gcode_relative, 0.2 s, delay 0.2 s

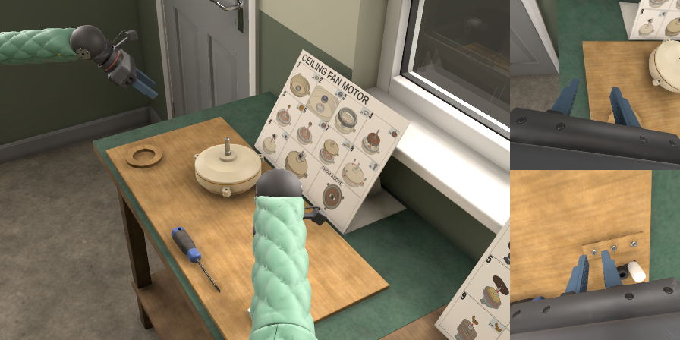R 705 -247 65, -1 0 -100, 0 -100 0, 22. L 720 437 158, 66 -21 -72, -30 -95 0, 50. Base. Camera 259 -941 936, 40 70 -60, 87 -50 0

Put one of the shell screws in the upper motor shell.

T1 G91 G1 X0.9 Y1.0 Z-13.8
T2 G91 G1 X0.4 Y0.1 Z-0.3
